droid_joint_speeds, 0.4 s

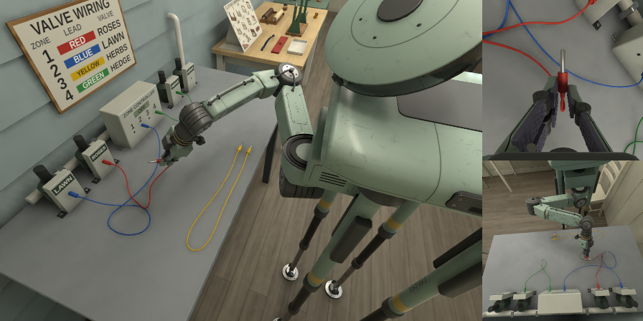R joints 74 105 -74 137 81 -77 25, 671 -10 100, 55 -1 -84, 58 -72 39, 13. Torso joints 593. Base. Camera 257 482 726, 20 -66 -72, -95 -32 3

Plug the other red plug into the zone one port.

[-0.05, -0.09, -0.14, -0.58, 0.11, -0.13, 0.56, 0.94, -0.002, 0.000, 0.000, 0.000]
